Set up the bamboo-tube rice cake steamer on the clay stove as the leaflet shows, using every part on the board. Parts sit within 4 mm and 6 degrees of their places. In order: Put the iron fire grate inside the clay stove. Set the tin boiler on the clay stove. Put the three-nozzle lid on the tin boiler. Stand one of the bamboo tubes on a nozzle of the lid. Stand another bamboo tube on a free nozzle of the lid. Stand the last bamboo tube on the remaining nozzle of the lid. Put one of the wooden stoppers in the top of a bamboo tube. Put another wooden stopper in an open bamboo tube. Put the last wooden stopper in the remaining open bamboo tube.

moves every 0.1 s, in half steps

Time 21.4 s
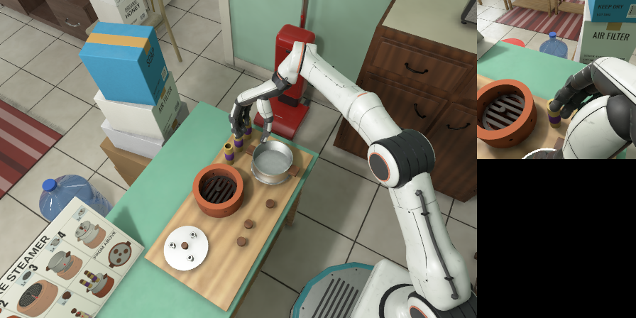C560 R502723404488581443411516542063t522520677i529604678m506604678r483602673l461605655e577650334

R555490558475526497500t500511500i500488500m500488500r500495500l500496500
R555492558476524500500t500511500i500494500m500495500r500495500l500495500
R554498556480522500500t500511500i500496500m500496500l500497500
R544504544485518500500t500501500i500498500
R522516519490510502500t500508498i500494498m500496499
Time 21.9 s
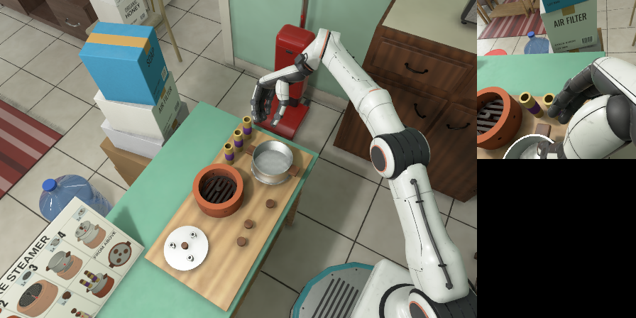C560 R514722418476570432421526555040t522533677i529594678m506595678r483595673l461598655e584663345

R505526498495506502500t500504500i501500500m500499500
R497518492t500507499i500498499m500499499
Rt501512498i500495499m500497499
Rt499500500i500501500m500501500
Rt499497501i500504501
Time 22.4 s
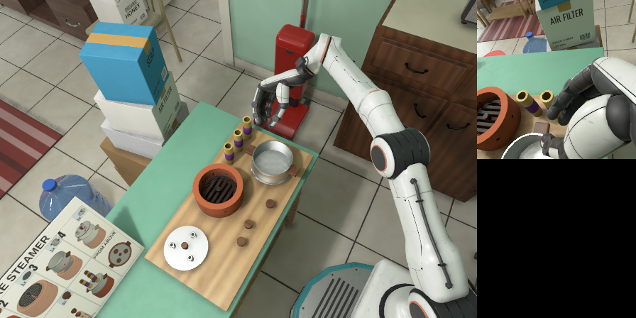C560 R514726417474568432421526556028t522543675i530591677m506593677r483595673l461598655e585664346

R500498496
hold
hold
R501496498e500508500
Re500514500
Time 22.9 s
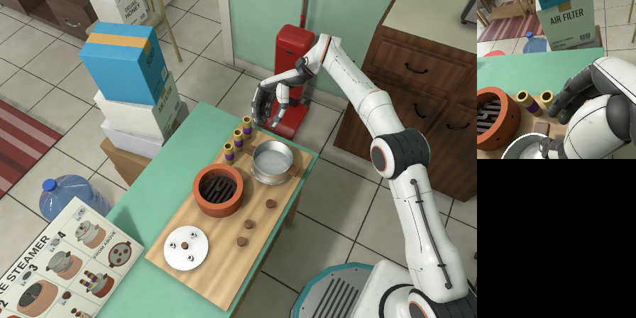C560 R514726417474568432421526556034t521539676i530594678m506594678r483595673l461598655e585664345

Re500518500
Re500522500
Re500528500
Re500532500
Re500536500
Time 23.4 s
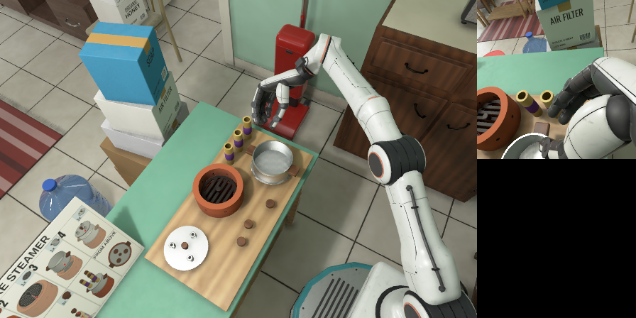C560 R514726417474568432421526556034t521539676i530594678m506594678r483595673l461598655e585670345

Re500540500
Re499544502
R501496498e498546504
Re498548504
Re497550505
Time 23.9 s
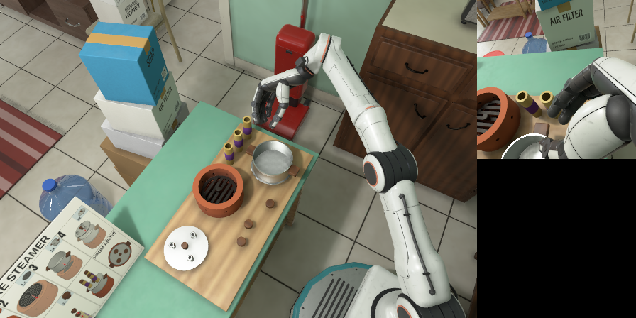C560 R514725417474569432421526556034t521539676i530594678m506594678r483595673l461598655e585681345

Re497550505
Re497546505
Re497542507
R500500496e497538507
Re497528505
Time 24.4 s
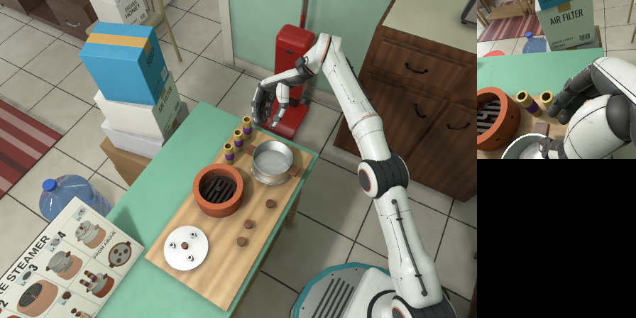C560 R514726417474568432421526556034t521539676i530594678m506594678r483595673l461598655e584692346

hold
hold
hold
R501500498
hold
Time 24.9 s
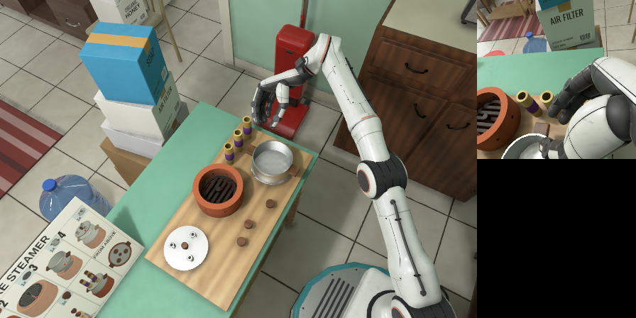C560 R514726417474568432421526556034t521539676i530594678m506594678r483595673l461598655e584694346

hold
R507502499500506500500
R515510496500514500500
R520514494500522500500
R522516495500530500500
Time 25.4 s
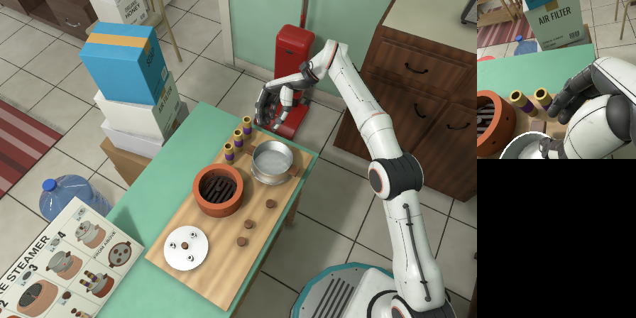C560 R517728417466567434428527565034t521539676i530594678m506594678r483595673l461598655e587682340

R524518496503532499500
R525518494503532499500
R523516493501530498500
R520516494501526498500
R518514495503518499500
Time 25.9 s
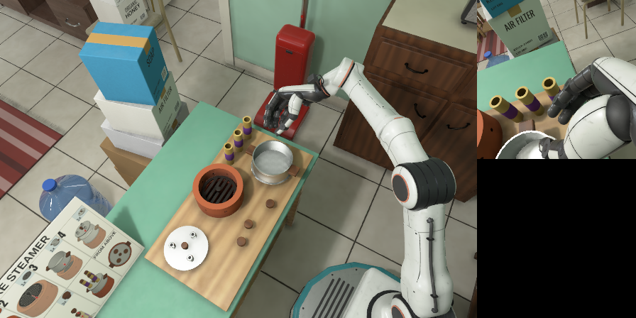C560 R521734417450567446448527581034t521539676i530594678m506594678r483595673l461598655e593666327

R517512497503510499500
R510506498501504498500
R503502497
hold
hold
R492512494
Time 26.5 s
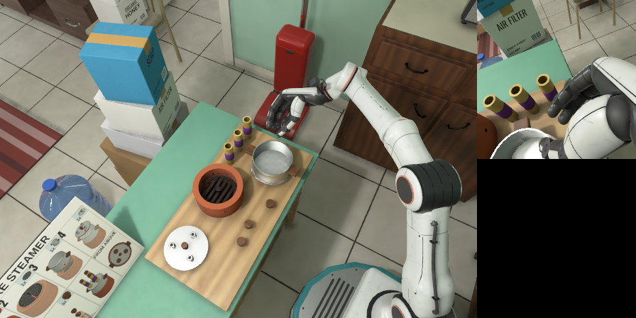C560 R523735417449568448451527583034t521539676i530594678m506594678r483595673l461598655e594663325

R482526487
R473540481
R470544480
R472542480
R479534484t500502500i500497500m500498500r500497500l500497500
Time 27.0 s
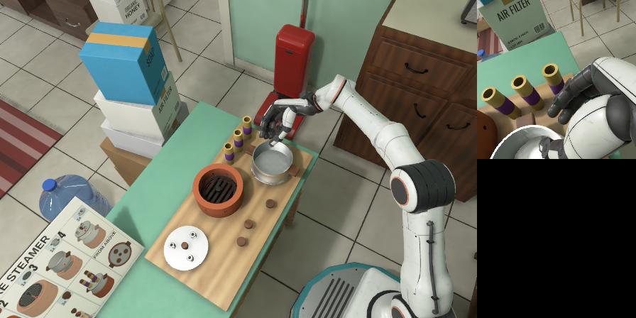C560 R516746413449568447451527583034t521539676i530594678m506594678r483595673l461598655e591664325

R483524488t500504500i500495500m500496500r500495500l500495500
R487518490t500504500i500495500m500496500r500495500l500495500
Rt500504500i500495500m500496500r500495500l500494500
R502500496t500503500i500495500m500496500r500495500l500494500
Rt500503500i500495500m500496500r500495500l500494500
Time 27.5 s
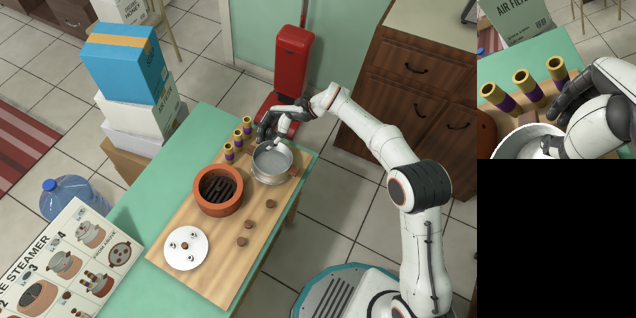C560 R513750412449568447451527583022t521544676i530587678m506588678r483588673l460590655e590665325

R501498498t500504500i500495500m500496500r500495500l500494500
Rt500504500i500495500m500496500r500495500l500494500
Rt500504500i500495500m500496500r500495500l501494500
Rt500504500i500494500m500496500r500495500l501494500
Rt500504500i500494500m500495500r500495500l500495500
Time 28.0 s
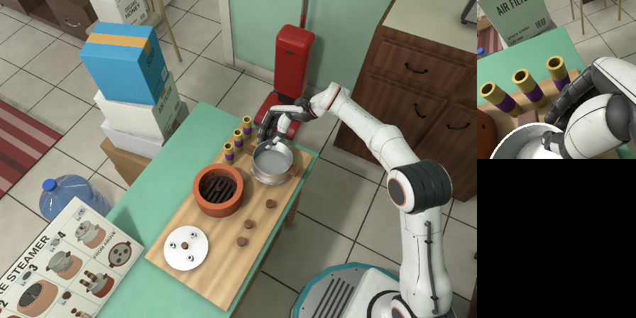C560 R513750412449568448451527583009t522550676i530579678m506582678r483580673l461580655e590665325

Rt500504500i500494500m500495500r500495500
Rt500504500m500495500r500496500
Rt499504500i500499499m499500500
Rt500504499i500495498m500499499r500497500l500497500
Rt501515495i499489497m500496498r500495500l501496500
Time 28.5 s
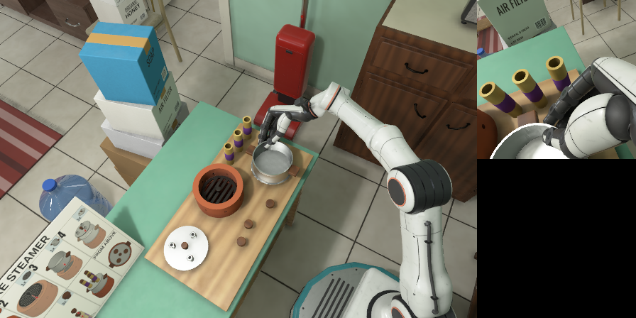C560 R513750412449568448451527583001t521554677i530575678m505579678r483574673l460576655e590664325

Rt503525490i499484494m501492496
Rt503528488i498482492m501492496r500496498
Rt503529488i498482493m501491497r501495497
Rm500492497
Ri499482493r501496498
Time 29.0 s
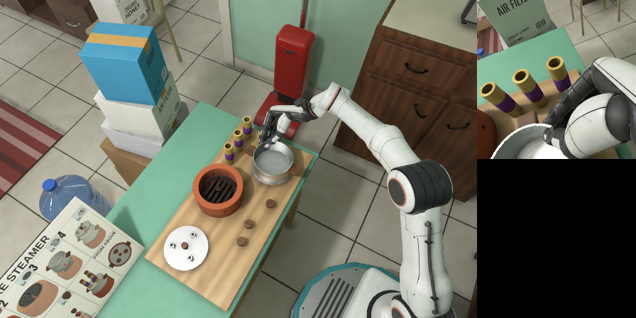C560 R513750412448568448451526583000t521555676i529572679m506576678r482571673l461573655e590664325

R502494496r500497499
R502478496
R501458498
R500446496500506500500
R498444490498514499500t505530488i497485493r501495498
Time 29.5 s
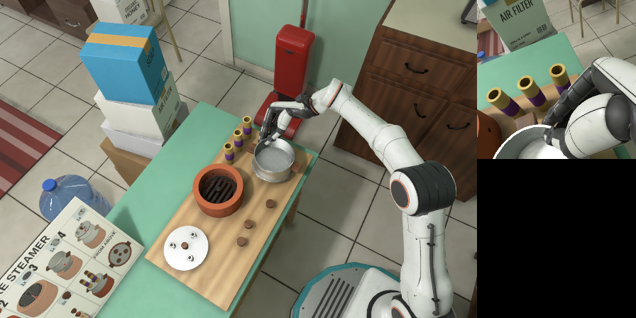C560 R513744411447568449452526584000t521555676i531571678m505576678r482572673l461573655e590662322

R492440479498522499500
R489438471499528497500
R484436464499534497500
R484442464498536499500
R484448462498534499500
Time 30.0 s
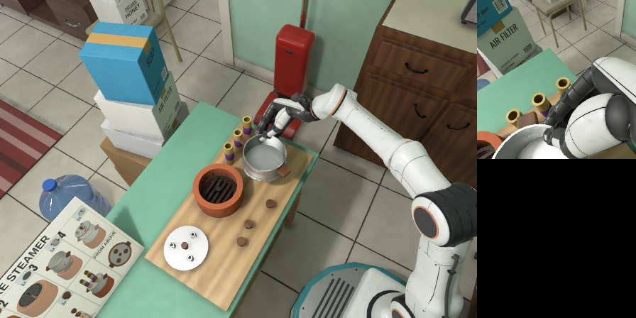C560 R509728405435568466478526594000t520555676i529572678m505576678r482571673l461573655e593649302

R484452462499534497500
R484454464499534497500
R484454464498534499500
R485456467498532499500
R486460469498530499500
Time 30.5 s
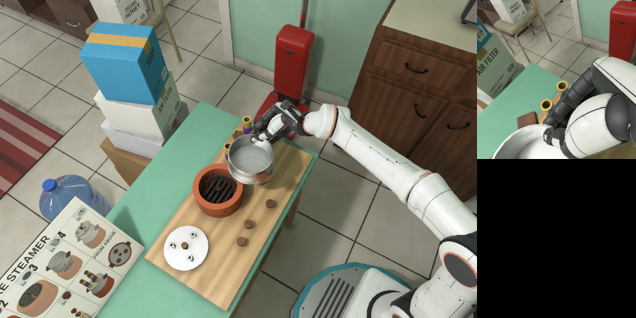C560 R504717397428568489510526596000t520555676i529572678m505576678r482571673l461573655e597643282

R487464472496528498500
R485466471496528498500
R485466471498528499500
R481468469498528499500
R480468467498530499500
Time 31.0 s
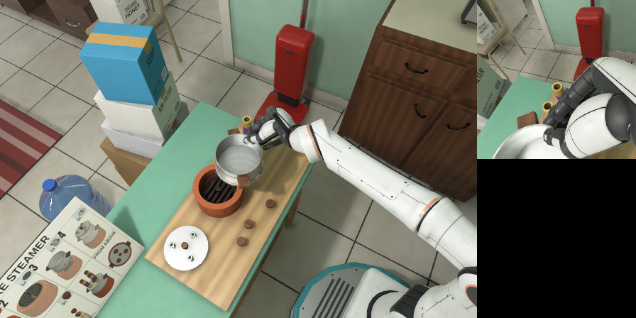C560 R500708390427568509536526590000t520555676i529572678m505576678r482571673l461573655e600642273

R476474461498532499500
R473484454497534501500
R472504456497536501500
R474526461498536499500t507530488r501495498
R477546468498536499500
